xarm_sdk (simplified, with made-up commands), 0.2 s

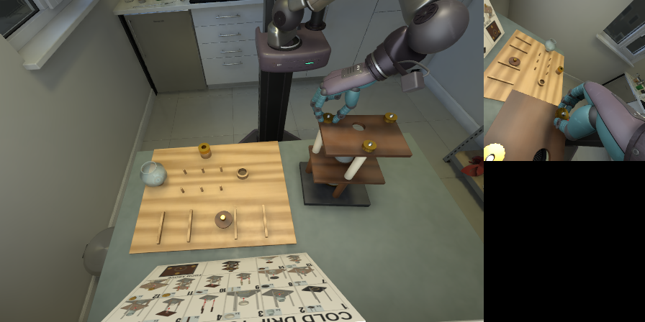R 565 24 274, 0 0 -100, -32 -95 0, 17, tips 18 31 124, 22 63 125, 5 62 125, -10 43 56, -22 42 51. Base. Camera 957 -191 662, -58 -2 -82, 5 100 -5
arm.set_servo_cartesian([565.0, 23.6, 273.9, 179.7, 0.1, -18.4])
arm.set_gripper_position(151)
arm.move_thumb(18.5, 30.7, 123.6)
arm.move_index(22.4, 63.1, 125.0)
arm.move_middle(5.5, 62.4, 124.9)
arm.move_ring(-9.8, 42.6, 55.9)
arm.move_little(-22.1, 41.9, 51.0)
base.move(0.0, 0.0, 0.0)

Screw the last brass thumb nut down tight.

arm.set_servo_cartesian([564.6, 23.7, 274.4, 179.8, 0.1, -19.2])
arm.set_gripper_position(12)
arm.move_thumb(29.5, 71.7, 100.6)
arm.move_index(20.2, 39.5, 114.6)
arm.move_middle(4.8, 39.9, 113.0)
arm.move_ring(-9.9, 42.8, 55.6)
arm.move_little(-21.6, 41.1, 51.2)
base.move(0.0, -0.2, 0.0)
